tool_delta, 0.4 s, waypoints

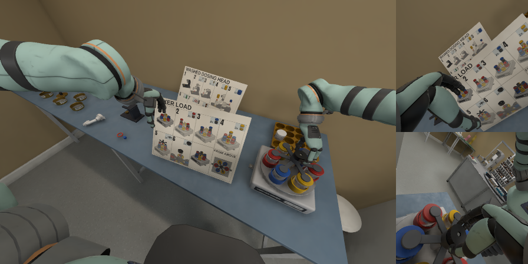R 353 398 259, 1 100 -1, -10 0 -99, 35, tips 9 15 104, 18 62 106, 4 64 106. L -131 264 316, 0 100 0, -23 0 -97, 58, tips 12 -4 105, 18 -74 106, 3 -74 105. Base. Head 14 42. Camera 586, -2 73 68, 100 2 0

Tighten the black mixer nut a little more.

R499507450501499488524t503489499i499514499m499511498 L500500500500500500501t500501500i500500500m500500500 B500500500
